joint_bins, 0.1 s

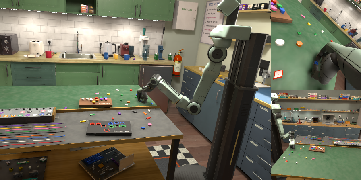R joints 17 6 118 -22 -93 31, 535 -207 -4, 1 0 -100, 56 -83 1, 4, tips 22 38 128, 25 70 129, 8 52 87, -13 48 77. Torso joints 607. Base. Camera 613 1391 630, -1 -95 -31, -100 -1 7

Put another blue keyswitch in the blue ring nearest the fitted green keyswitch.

128 128 128 128 128 128 1 128 129 128 128 127 128 128 128 126 128 128 126 128 128 128 128
